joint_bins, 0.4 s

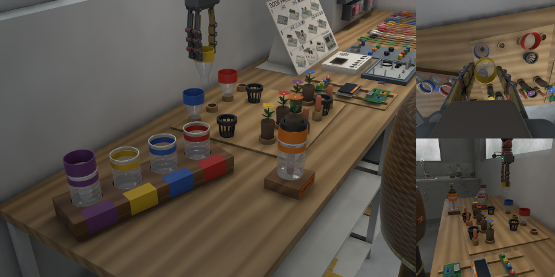R joints -18 34 21 68 0 57 5, 707 217 241, 1 0 -100, 23 -97 0, 56. Torso joints 295. Base. Camera -304 927 614, 72 -51 -47, -59 -81 -3

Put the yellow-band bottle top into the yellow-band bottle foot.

100 123 131 134 128 125 164 103 128 128 128 128
